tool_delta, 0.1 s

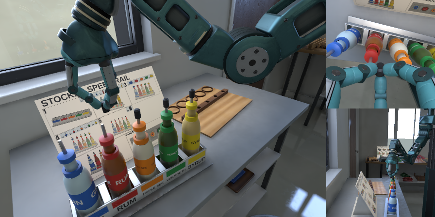R -138 186 344, 0 100 0, 96 0 28, 9, tips 0 -14 150, 11 6 149, -10 6 149. Base. Camera 503, -3 52 85, 100 6 0

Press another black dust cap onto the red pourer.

R483487506500499498491t500512494i486491491m514492492 B500500500
